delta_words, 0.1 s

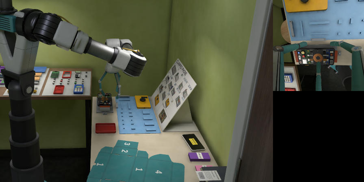R -103 791 1795, 2 100 8, -45 8 -89, 86, tips 0 -49 199, 43 25 199, -43 25 200. Base. Camera 1677, 2 39 92, 100 -4 0

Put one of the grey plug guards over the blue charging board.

R right 13 down 2 away 3 cw 12 tipright 1 open 1t500500500i500500500m500500500 B500500500
